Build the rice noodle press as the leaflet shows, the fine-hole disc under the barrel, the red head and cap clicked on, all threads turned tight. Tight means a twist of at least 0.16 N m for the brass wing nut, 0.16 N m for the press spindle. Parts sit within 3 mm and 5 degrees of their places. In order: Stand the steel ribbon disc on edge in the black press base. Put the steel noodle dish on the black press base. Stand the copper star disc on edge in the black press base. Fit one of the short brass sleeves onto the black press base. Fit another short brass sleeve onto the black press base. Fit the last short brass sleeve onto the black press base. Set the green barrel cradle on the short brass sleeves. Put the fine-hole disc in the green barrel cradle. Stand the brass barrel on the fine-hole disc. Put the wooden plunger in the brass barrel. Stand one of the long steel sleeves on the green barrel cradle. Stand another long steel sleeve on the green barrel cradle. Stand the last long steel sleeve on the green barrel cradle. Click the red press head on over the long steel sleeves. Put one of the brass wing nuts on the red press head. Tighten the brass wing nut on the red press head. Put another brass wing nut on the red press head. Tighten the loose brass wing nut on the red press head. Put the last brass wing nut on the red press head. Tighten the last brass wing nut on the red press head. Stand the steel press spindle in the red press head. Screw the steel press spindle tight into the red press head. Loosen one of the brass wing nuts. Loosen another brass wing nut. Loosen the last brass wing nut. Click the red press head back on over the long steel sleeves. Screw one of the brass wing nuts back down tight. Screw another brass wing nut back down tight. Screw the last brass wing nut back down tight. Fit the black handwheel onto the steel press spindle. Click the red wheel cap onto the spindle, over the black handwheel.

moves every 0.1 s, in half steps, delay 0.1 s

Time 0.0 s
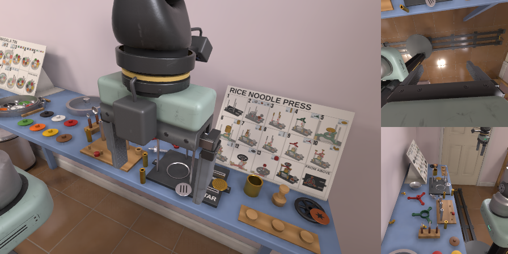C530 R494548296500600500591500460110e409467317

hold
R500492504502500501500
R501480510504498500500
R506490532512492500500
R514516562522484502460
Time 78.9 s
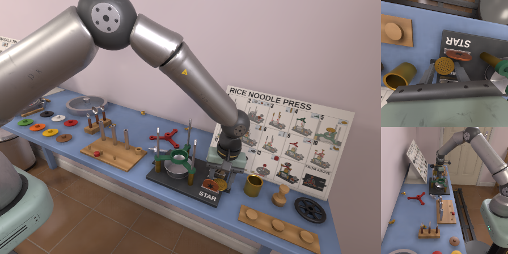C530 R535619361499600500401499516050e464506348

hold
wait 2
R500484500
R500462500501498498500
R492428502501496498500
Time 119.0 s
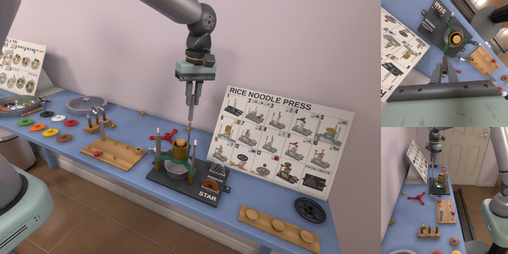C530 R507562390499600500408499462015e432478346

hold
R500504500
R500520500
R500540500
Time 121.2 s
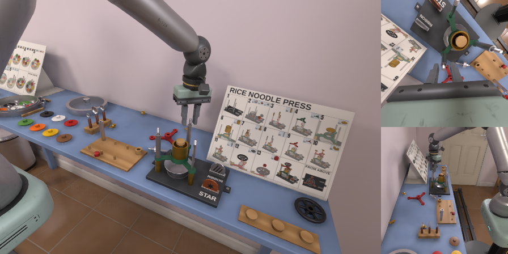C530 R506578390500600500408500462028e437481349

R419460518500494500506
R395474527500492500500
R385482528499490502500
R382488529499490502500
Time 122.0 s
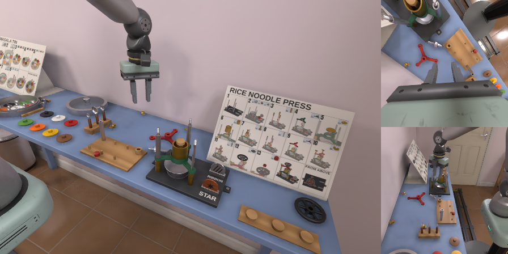C530 R461568401500600500413500451034e410469341

R387534528500490500500
R391550525500490500500
R398562525499492502500
R407570523501494503500
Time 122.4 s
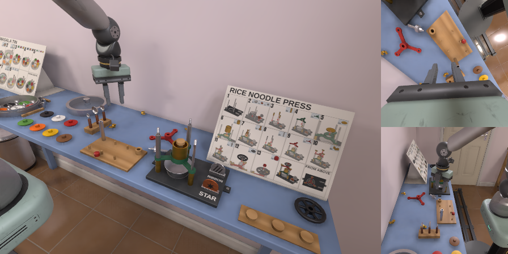C530 R437577407500600500417500445034e403468340

R418572520502494501500
R443564512e516510535
R473550507500496500500
R492528502
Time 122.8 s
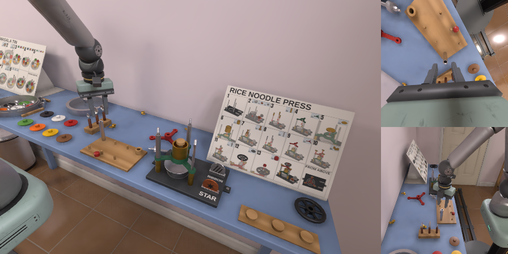C530 R422592411500600500419500442034e404470348

R497510501
R500502500
hold
hold
hold
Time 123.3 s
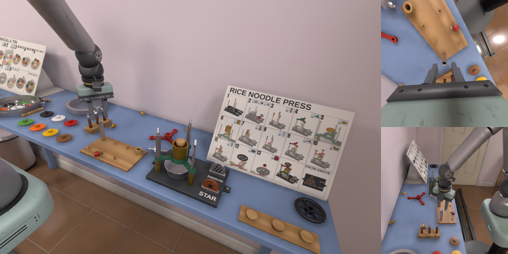C530 R421594411500600500419500441034e406471350

R501516498
R501532498
R501544498
R500546500
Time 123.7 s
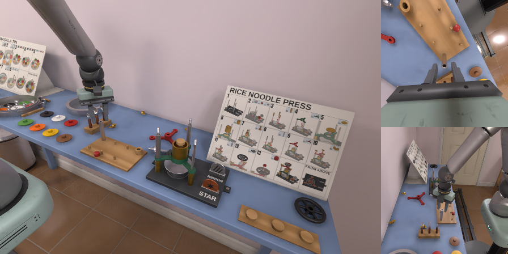C530 R421599411500600500419500441034e407472353

R500536500
R500522500
R500510500
hold
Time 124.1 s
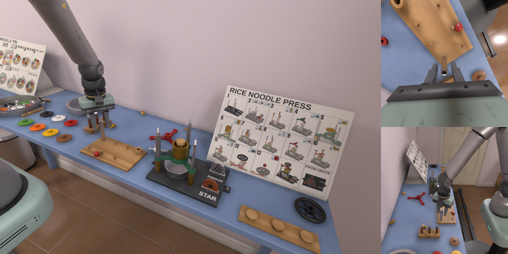C530 R421606411500600500419500441034e410474358

hold
R500500500500500500466
hold
hold
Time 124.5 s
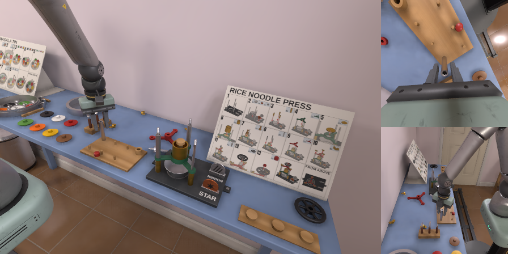C530 R421606411500600500419500441016e410475359

hold
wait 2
R500480500
R501458498
R514436492500498500500
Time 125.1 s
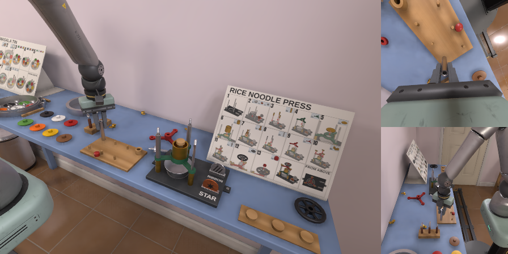C530 R421605411500600500419500441015e409474357

R531424484500494500500
R556424469500486500500
R578430456500480500500
R588434451500478500500
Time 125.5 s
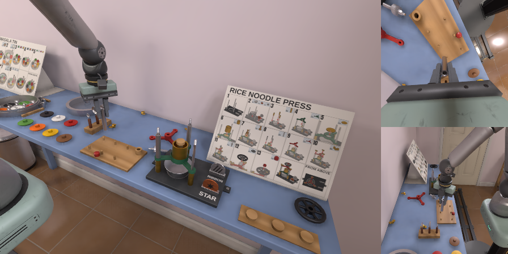C530 R428589407500600500423500437015e405469345

R589434449500476500500
R591434450500476500500
R591434450498476499500
R589434449498476499500
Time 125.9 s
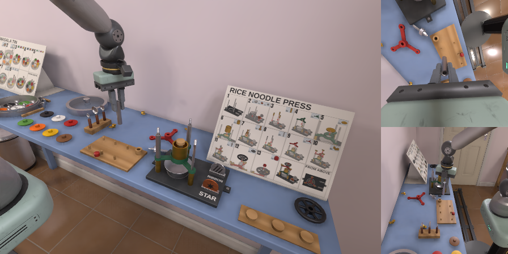C530 R448574396500600501435501424015e402467335

R589434449498476499500
R595440448500476500500
R598450447500476500500
R600464444498476499500
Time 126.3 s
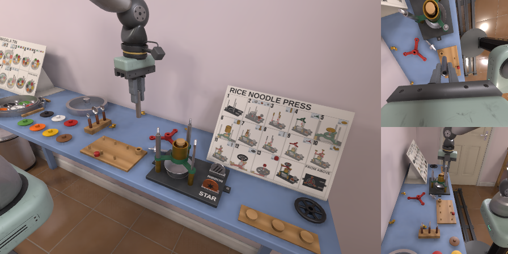C530 R468560384500600501450500413015e403466331

R604474441498474499500
R606486440500472500500
R606496440500472500500
R600500444498474499500e566520503
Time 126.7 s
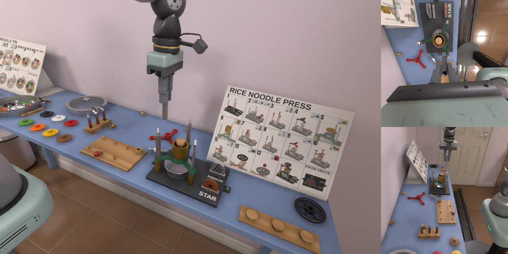C530 R490554371499600500468500405015e413468333

R587500450498478499500
R561502465500484500500
R536506482501490498500
R516516493
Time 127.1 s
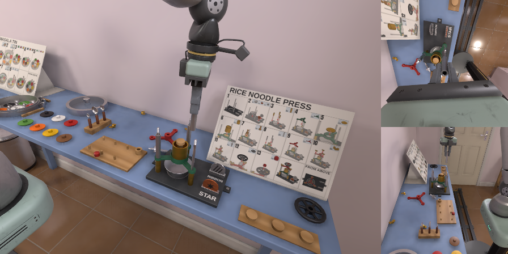C530 R509554361499600500485500401015e426473334

R504526498
R500522500
R500510500
hold
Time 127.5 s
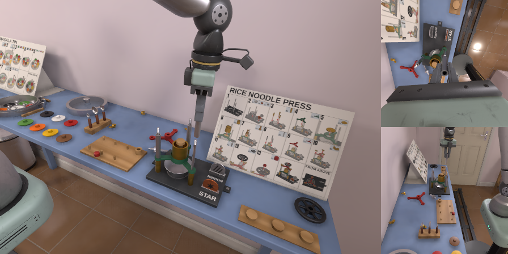C530 R511558360500600500486500401015e428474334

R499502502
hold
hold
hold
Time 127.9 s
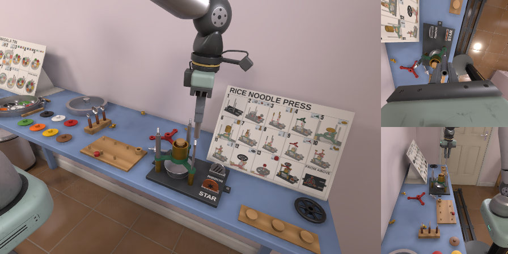C530 R511559360500600500486500401015e429474334

R498506499
R498514499
R498516499
R500514500
hold
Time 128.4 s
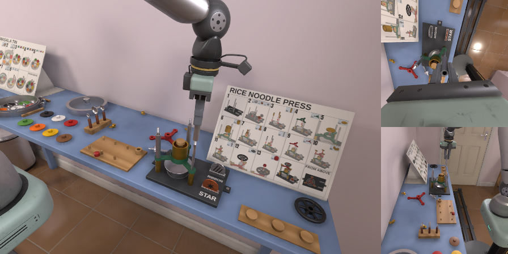C530 R511561360500600500486500401015e429474334

hold
hold
R500520500
R500544500
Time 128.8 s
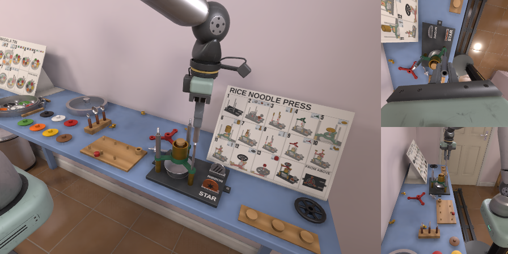C530 R511562360500600500486500401015e429474334

R500566500
R500578500
R500582500
R500574500
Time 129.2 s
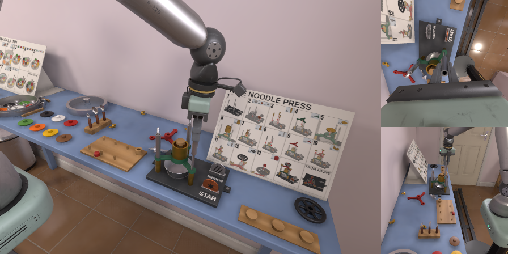C530 R511576360500600500486500401015e434476336

R500552500
R500532500
R498518499
R500508500500500500513
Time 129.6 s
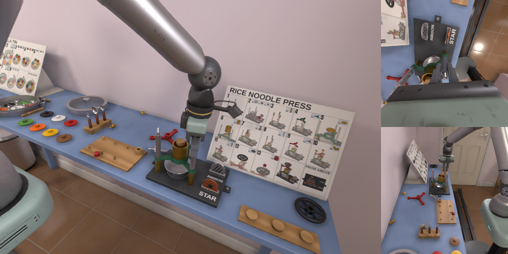C530 R511588360500600500486500401015e439479338

hold
R501500498
hold
R500500500
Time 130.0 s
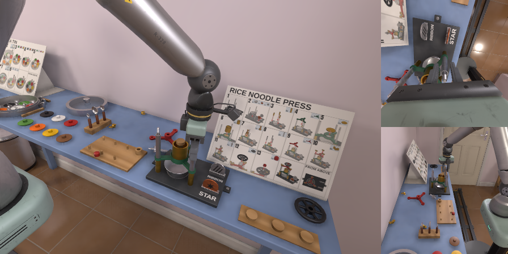C530 R511589360500600500486500401028e439480338

hold
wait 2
R500480500
R500456500
R500432500
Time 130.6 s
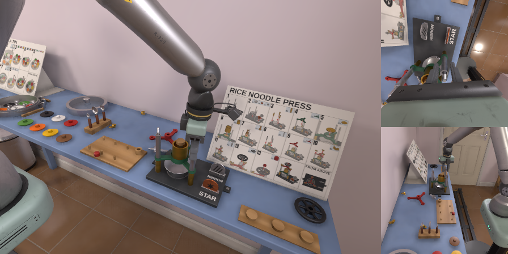C530 R511588360500600500486500401028e438479338

R499422502
R494430513
R489448530500500500522
R475472564
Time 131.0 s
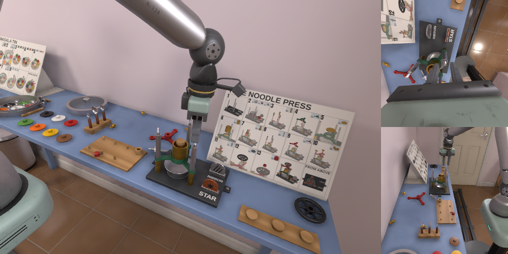C530 R510572361500600500486500401028e432476336

R464490595
R460510609
R459528606499502502500
R459546602e516518540
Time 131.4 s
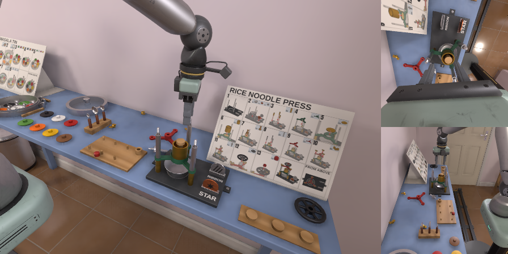C530 R504569379500600500486500401050e429475342

R462562597
R468574588
R467580585
R468580584
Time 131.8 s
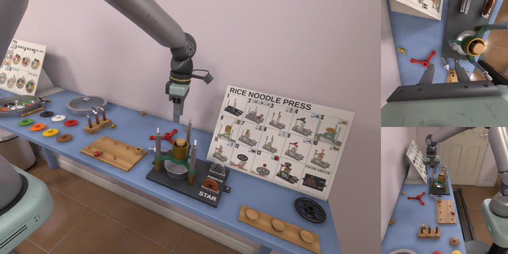C530 R496582400499600499485499401050e433481352

R468580584
R470580580501502498500
R473578572
R481566547
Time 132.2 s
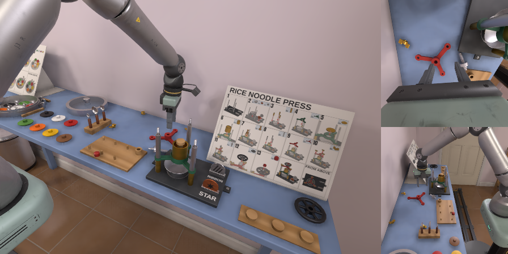C530 R489600419500600499485499401050e438490366

R491552523
R498528508
R498510503502500501500
hold
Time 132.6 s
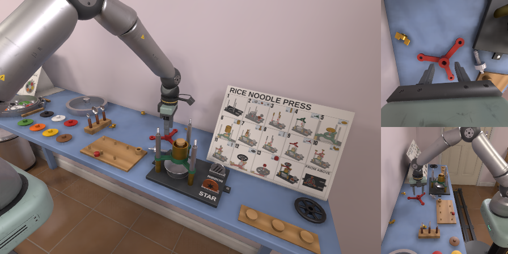C530 R486612426500600499484499401050e440496373

R501500498
hold
hold
R500520500
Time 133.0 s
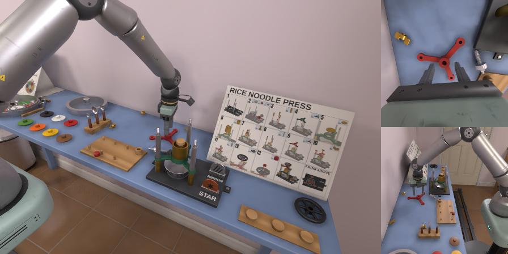C530 R486612426500600500484500401050e440496373

R500538500
R500538500
R500526500501498498500
R500516500
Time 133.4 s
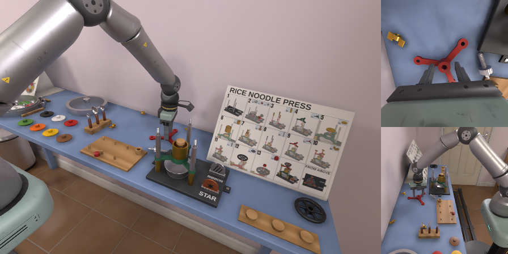C530 R486619426500600500484500401050e442499375

hold
hold
R500498500500500500460
R500500500500500500460
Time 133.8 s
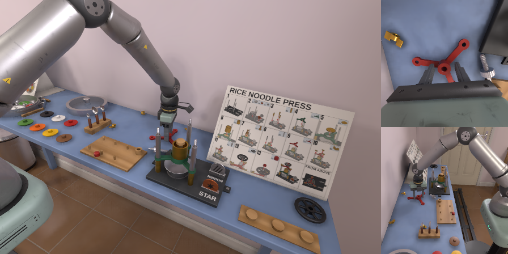C530 R486620426500600500485500401050e442500375

R500500500500500500461
hold
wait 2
R500482500
R501458498
